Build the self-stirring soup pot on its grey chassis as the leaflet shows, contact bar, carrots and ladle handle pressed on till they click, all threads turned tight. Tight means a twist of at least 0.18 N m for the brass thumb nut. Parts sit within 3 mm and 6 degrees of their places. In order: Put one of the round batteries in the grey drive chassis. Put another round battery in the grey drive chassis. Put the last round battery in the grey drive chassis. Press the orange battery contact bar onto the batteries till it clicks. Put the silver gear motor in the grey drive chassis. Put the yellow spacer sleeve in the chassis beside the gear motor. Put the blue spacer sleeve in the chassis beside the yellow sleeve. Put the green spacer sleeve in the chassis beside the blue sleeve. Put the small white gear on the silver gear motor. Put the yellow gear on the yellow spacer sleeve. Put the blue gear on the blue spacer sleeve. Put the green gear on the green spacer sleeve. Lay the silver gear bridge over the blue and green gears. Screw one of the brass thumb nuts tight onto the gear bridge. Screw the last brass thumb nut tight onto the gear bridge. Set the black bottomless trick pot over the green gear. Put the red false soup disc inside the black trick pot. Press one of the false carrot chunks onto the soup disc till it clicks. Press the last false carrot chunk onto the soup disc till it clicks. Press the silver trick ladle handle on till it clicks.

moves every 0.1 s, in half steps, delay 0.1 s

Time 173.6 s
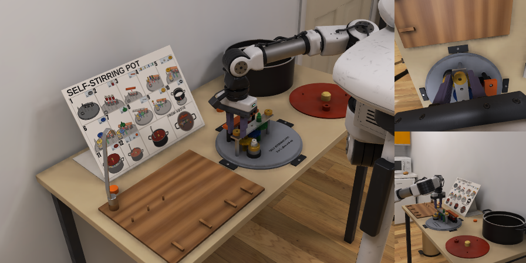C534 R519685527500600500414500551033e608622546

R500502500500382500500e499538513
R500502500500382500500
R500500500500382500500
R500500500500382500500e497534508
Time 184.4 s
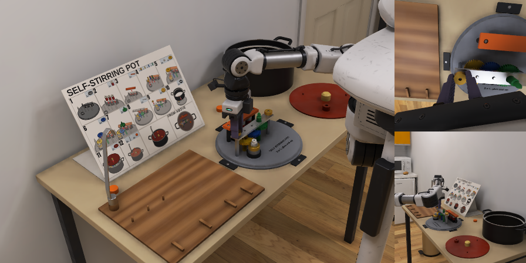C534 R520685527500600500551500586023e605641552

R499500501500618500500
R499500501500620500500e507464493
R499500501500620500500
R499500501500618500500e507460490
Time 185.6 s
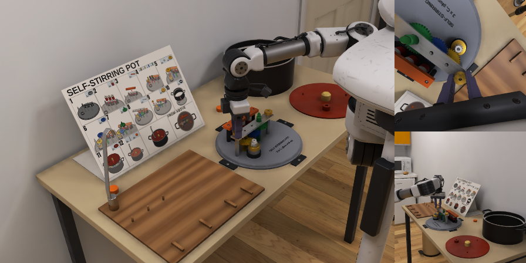C534 R519685527500600500510500400023e608624547

R500498500499618499500e500508503
R500498500500618500500
R500498500499618501500e500500500
R500498500499618501500e501504501
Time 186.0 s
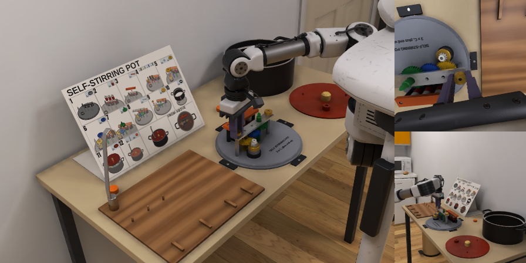C534 R519685527500600501433500426023e608624547

R500498500500618500500
R500498500500618500500e500508503
R500498500499618501500
R500498500499618501500e501506501
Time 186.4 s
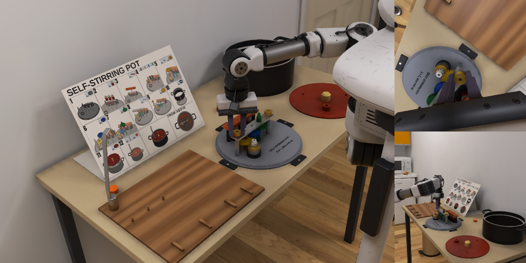C534 R519685527500600501400500501023e608624547

R500498500500618500500e500498500
R500498500500616500500
R500498500500592500500
R499498501500548500500
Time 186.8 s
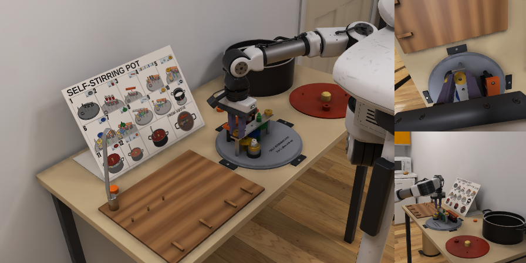C534 R520685527500600501426500567023e608623547

hold
R499498501500502500500
hold
hold
R499498501500498500510
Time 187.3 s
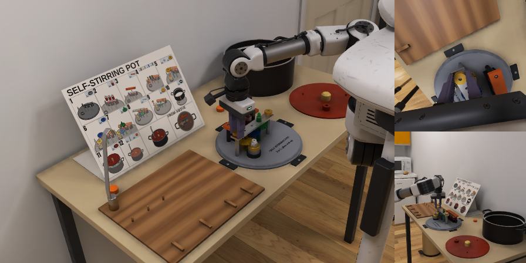C534 R520686527500600501442500582023e608622546

hold
hold
hold
R501500499500474500500
R501500499500430500500e500520506
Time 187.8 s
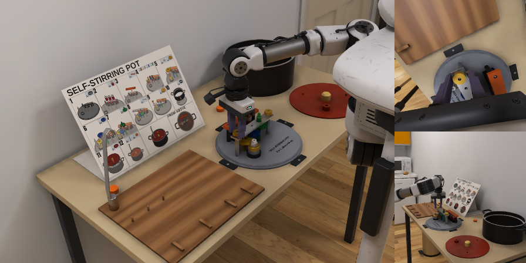C534 R519685527500600501442500581033e608622547

R500502500500398500500
R500500500500384500500
R500500500500382500500e497536511
R500500500500382500500
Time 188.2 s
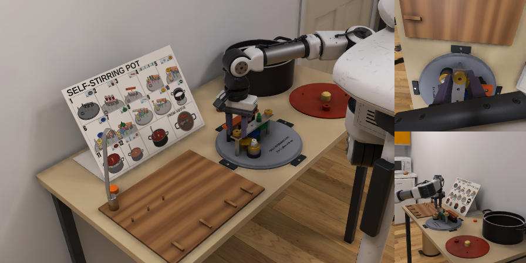C534 R519685527500600500405500532033e608628549

R500500500500382500500
R500502500500384500500e494536508
R500502500500384500500
R500500500501382501500e493526504
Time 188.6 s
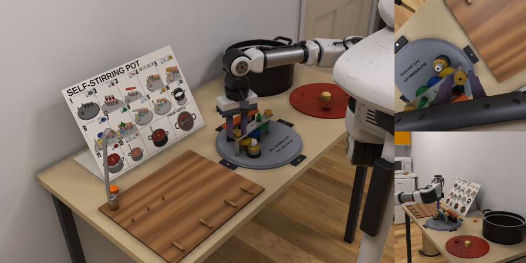C534 R519685527500600500413500451033e607636550

R500500500501382501500
R500500500501382501500
R500500500501382499500e497510503
R500500500501382499500e501484499
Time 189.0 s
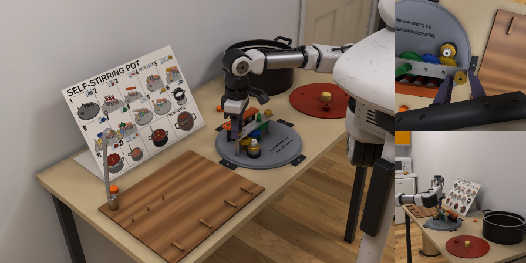C534 R519685527499600500478500403033e606642552

R500500500500384500500
R500500500500384500500e497516503
R500500500500382500500e500498500
R500500500501382501500e503484497
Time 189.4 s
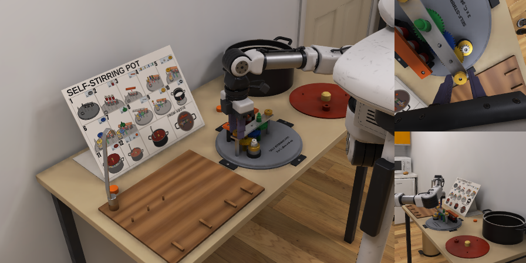C534 R519685527500600499557500418033e605643552

R500500500501382501500
R500500500500382500500e499506501
R500500500500382500500e501488499
R500500500500384500500
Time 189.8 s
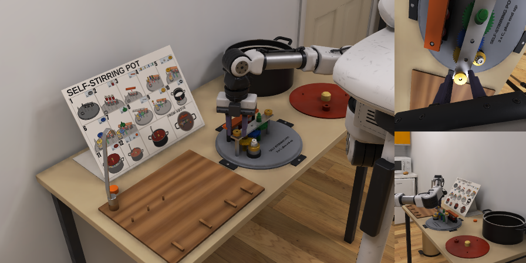C534 R519685527500600500599500488033e605643552

R501500499501382501500e499512501
R500500500500382500500e501490499
R501500501500382500500e503484497
R500500500500384500500
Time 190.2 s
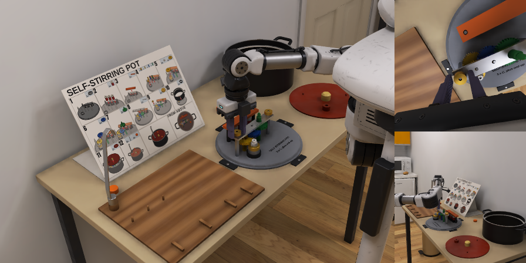C534 R519685527500600500575500566033e605642552

R500500500499408501500
R500500500500452500500
R500500500501486501500
hold
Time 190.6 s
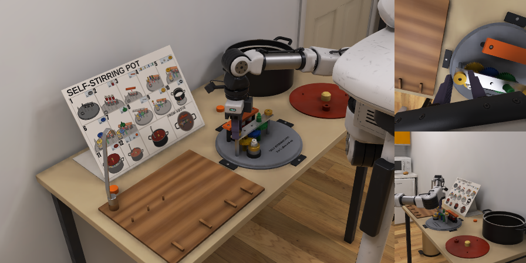C534 R520685527501600500523500597033e605644552

R500500500500500500481
hold
hold
hold
hold
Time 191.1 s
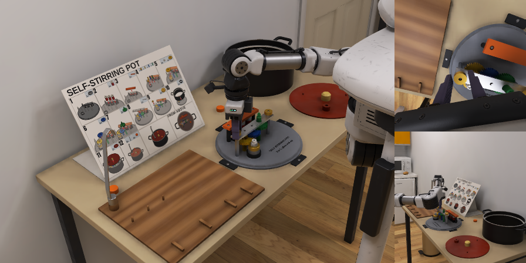C534 R519685527500600500522500598033e605644552

hold
hold
hold
R500500500500526500500e504486499
R500500500500570500500
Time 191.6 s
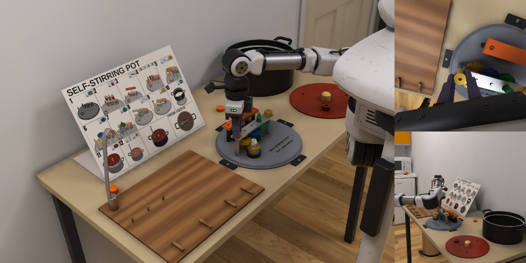C534 R519685527500600500522500598023e605644552

R499500501500604500500e507472496
R499500501500616500500
R499500501500618500500e508468494
R499500501500618500500
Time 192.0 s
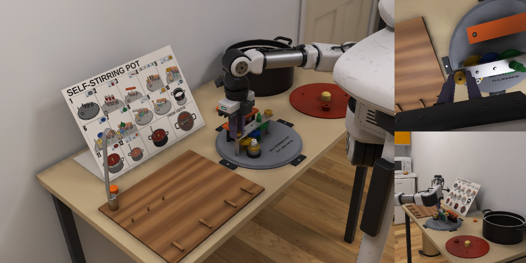C534 R519685527500600500575500566023e606639551

R499500501500618500500e506460492
R499500501500618500500
R499500501500618500500e507460490
R499498501500616500500
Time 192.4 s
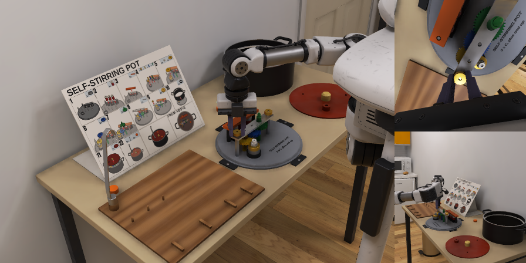C534 R519685527500600500599500488023e607632550

R499498501500616500500e506460489
R499498501499618501500e506458486
R499498501499618501500e503484494
R499498501499618499500
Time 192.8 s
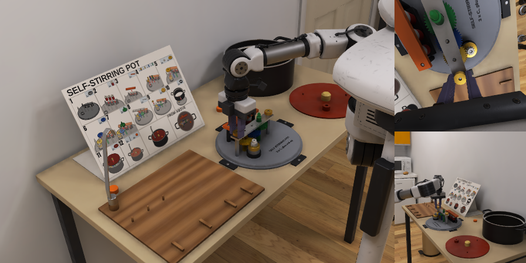C534 R519685527500600500558500419023e608624547

R500498500499618499500e500500500
R500498500500618500500e501504501
R500498500500618500500
R500498500500618500500e500504503
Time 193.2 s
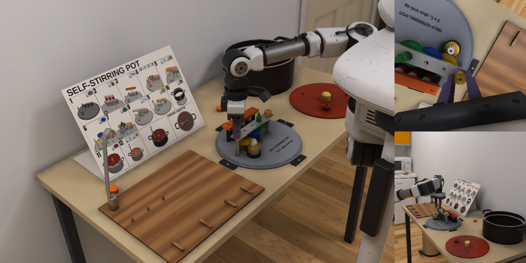C534 R519685527500600500478500402023e608624547

R500498500500618500500
R500498500500618500500e500508503
R500498500500618500500
R500498500500616500500e500500500
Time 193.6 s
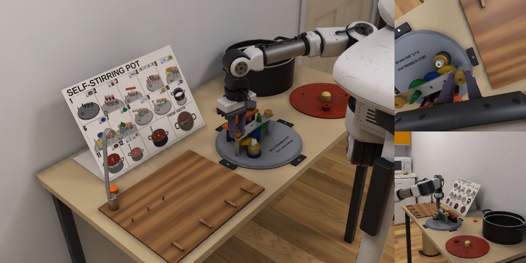C534 R519686527500600500413500451023e608624547

R500498500500618500500e501502501
R500498500500618500500
R500498500499618501500e500488494
R500498500499618501500e500496497
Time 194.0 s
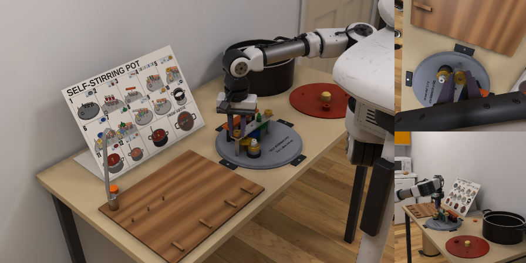C534 R520686527500600501405500531023e608624547

R500498500500592500500
R499498501500548500500
hold
hold
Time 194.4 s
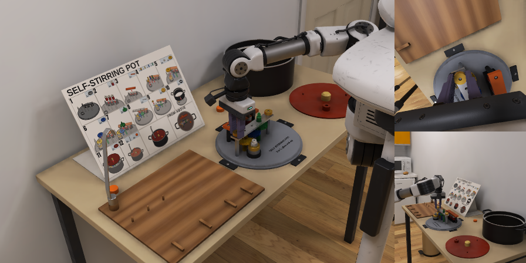C534 R520686527500600500441500581023e608622547

hold
R499498501500500500510
hold
hold
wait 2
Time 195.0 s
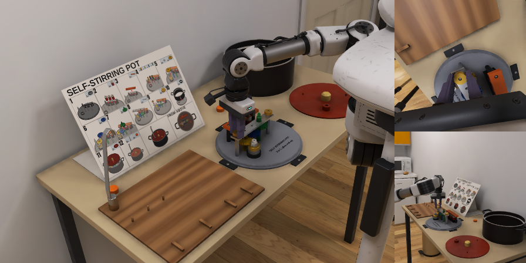C534 R519685527500600501442500582031e608622547

hold
R501500499500476500500
R501500499500434500500
R500500500500404500500
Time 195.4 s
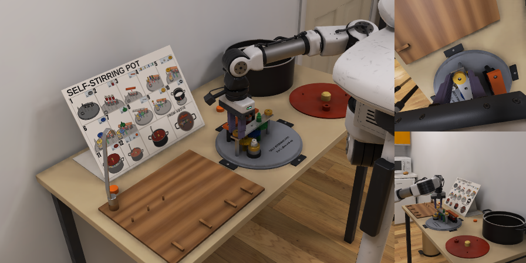C534 R519685527500600501441500581033e608623547

R500500500500394500500e497536511
R500500500500392500500
R500500500500390500500e497532508
R500502500500390500500
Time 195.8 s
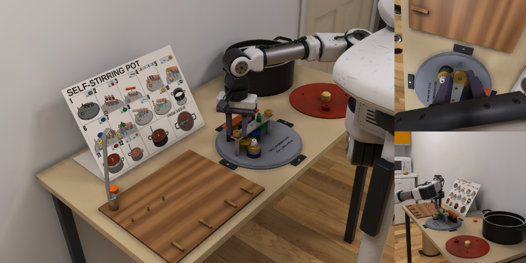C534 R520685527500600500402500518033e608630549

R500502500500392500500e496530507
R500500500500392500500
R500498500500392500500
R500500500500392500500e494528506
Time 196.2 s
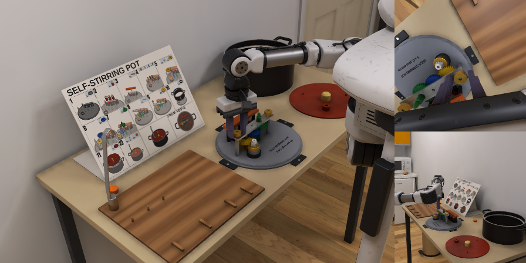C534 R519685527500600500417500444033e607637551

R500502500501392501500
R500500500501392501500e494522503
R500500500500392500500e499492499
R500500500500390500500e500484497
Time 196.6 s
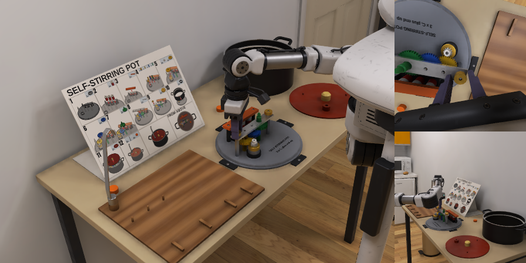C534 R519685527499600500479500402033e606643552

R500500500501390501500
R500500500501392501500e493516501
R500500500500392500500e501488499
R500500500500392500500e500482497
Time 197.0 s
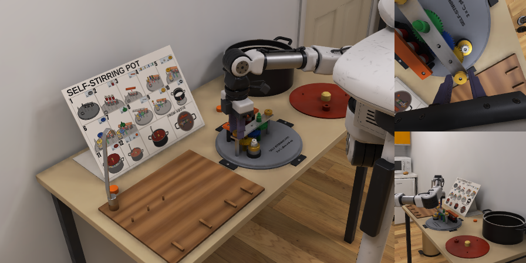C534 R519685527499600500546500411033e606643552

R500500500500392500500
R500500500501414501500
R500500500501456501500
R500500500500488500500
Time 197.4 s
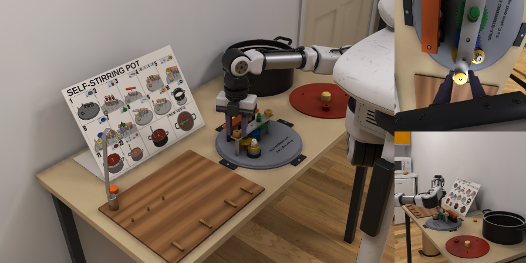C534 R519685527500600499596500472033e605643552

R500500500
R500500500500500500481
hold
hold
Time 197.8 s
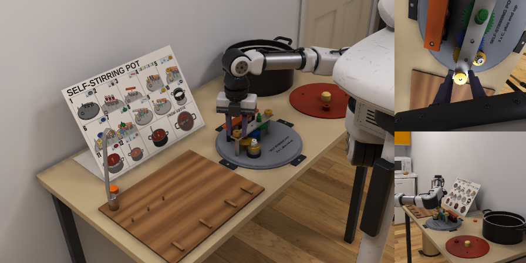C534 R519685527500600500597500478033e605644552

hold
hold
hold
R500500500500524500500e501490499
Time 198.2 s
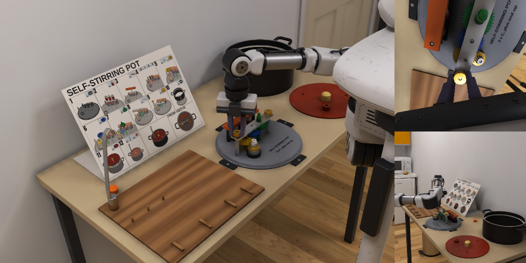C534 R519685527500600500597500478023e605644552

R500500500500564500500
R500500500500596500500e507472496
R500500500500606500500
R500500500499608499500e506468494
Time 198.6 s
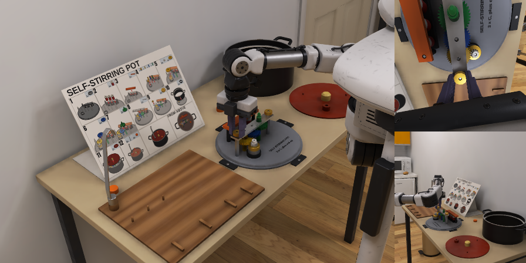C534 R519685527500600500576500435023e606641551

R500500500499608499500
R500500500499610499500e504468493
R500500500499610499500
R500500500499608499500e503466492
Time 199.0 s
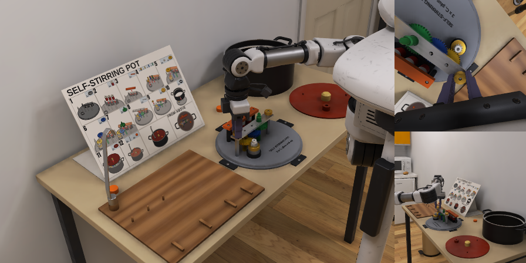C534 R519685527500600500509500400023e607635550

R499500501499608499500
R499500501500608500500e504464490
R499500501500610500500
R499500501500610500500
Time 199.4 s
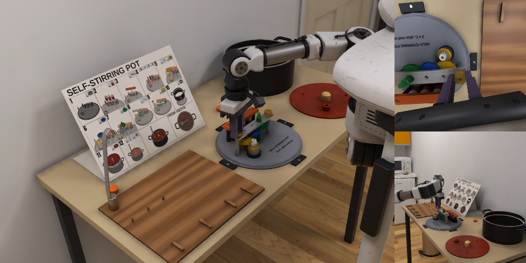C534 R519685527500600500437500422023e608628548

R499500501500608500500e501492499
R499500501500608500500
R499498501500608500500e500498500
R499498501500608500500e499504501
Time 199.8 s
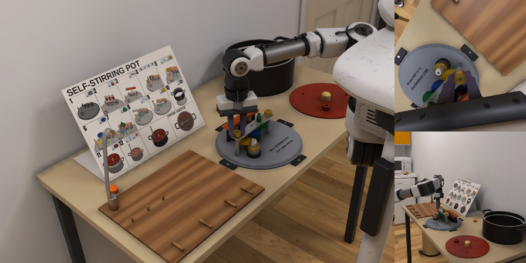C534 R519685527500600500401500488023e608624547

R499498501500608500500
R499498501500610500500
R499498501500610500500e500462486
R499498501500586500500
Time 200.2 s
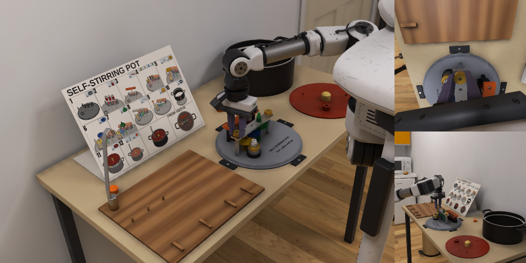C534 R520685527500600500421500561023e608622547

R499498501500544500500
hold
hold
R499498501500500500510
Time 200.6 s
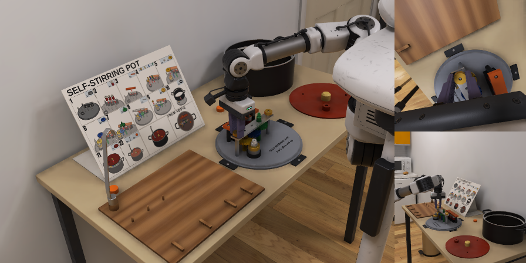C534 R520685527500600500442500582023e608618545

hold
hold
hold
hold
hold
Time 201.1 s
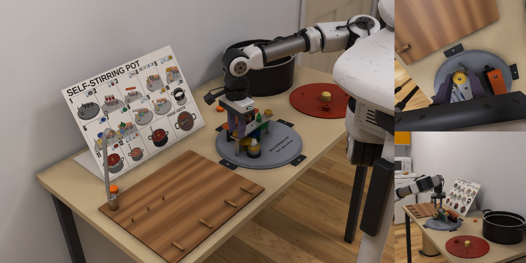C534 R519685527500600500442500582033e608618545

R501500499500492500500
R501500499500456500500e503514506
R500500500500418500500
R499502501500396500500e500538514
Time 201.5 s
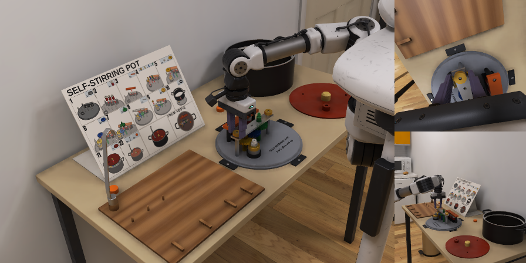C534 R520685527500600500427500569033e608619545

R500502500500392500500
R500500500500390500500e499536513
R500500500500390500500
R500500500500392500500
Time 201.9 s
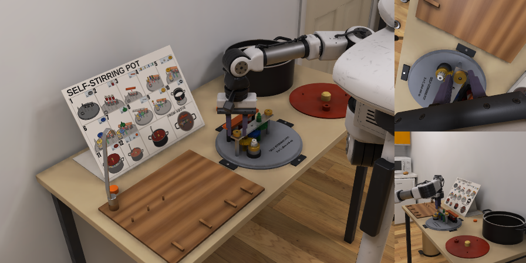C534 R519685527500600500400500498033e608627548

R500500500500392500500e497532508
R500500500500392500500
R500500500500392500500
R500502500500392500500e494528506
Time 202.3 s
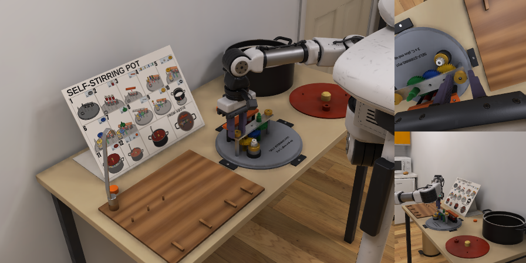C534 R519685527500600500429500429033e607634550

R500500500501392501500
R500500500501392501500
R500500500500392500500e493526504
R500500500500390500500e496510501
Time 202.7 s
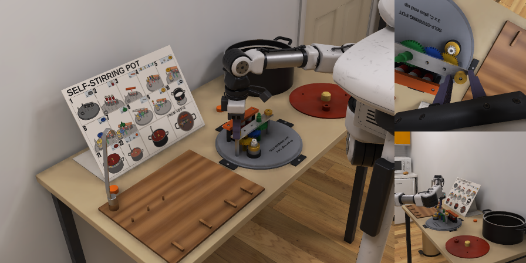C534 R519685527499600500499500400033e606641551

R500500500500390500500e501488499
R501500499501392501500e501494499
R500500500501392501500
R500500500500392500500e500498500
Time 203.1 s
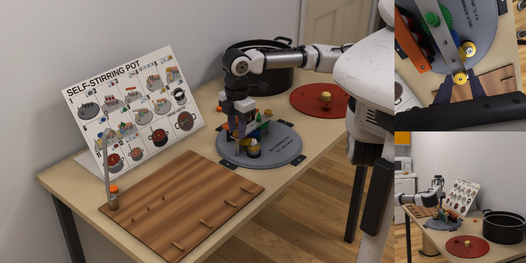C534 R520685527500600500569500428033e606641552

R500500500500398500500e500482497
R500500500500434500500
R500500500500474500500
hold
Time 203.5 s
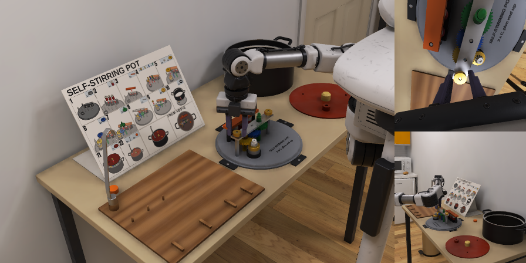C534 R519685527500600499597500477033e606641551

R500500500501500501482
hold
R500500500
hold
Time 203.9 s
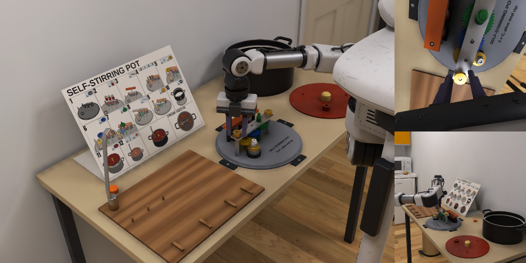C534 R519685527500600500598500478031e606641551

hold
hold
R500500500500508500500
R500500500500542500500e503484497
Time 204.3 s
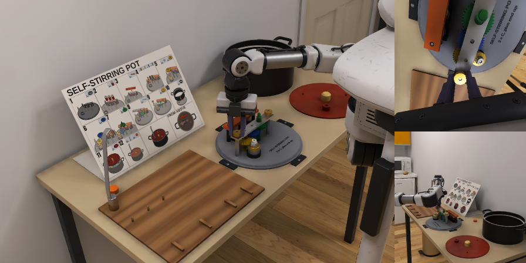C534 R519685527500600500597500477023e606641551

R500500500500580500500
R500500500499600499500e503470494
R500498500499604499500
R500498500499604499500e504468493
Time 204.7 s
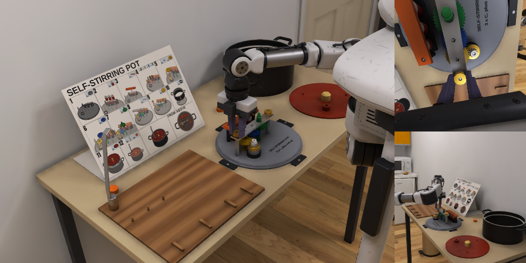C534 R520685527500600500577500436023e607637551

R500498500499604499500
R499498501500604500500e503466492
R499498501500606500500
R499498501500606500500e503462489
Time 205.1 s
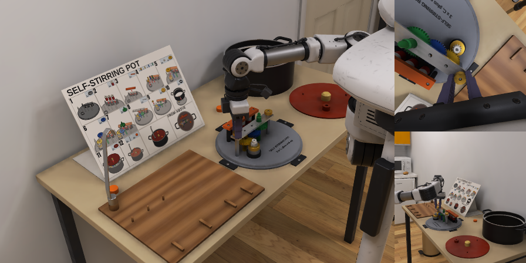C534 R520685527500600500505500400023e608631549

R499498501500604500500
R499498501500604500500
R499498501500606500500e499494499
R499498501500606500500
